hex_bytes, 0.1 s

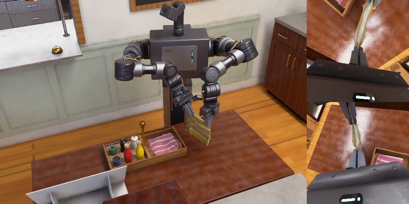R 162 1055 1383, 46 76 -46, -71 0 -71, 3. L 244 1060 1299, 0 100 0, 70 0 71, 3. Base. Camera 1272, -3 57 82, 100 4 0

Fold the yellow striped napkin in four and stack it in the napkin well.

800800800800800800F55800800800800800800F73809800740
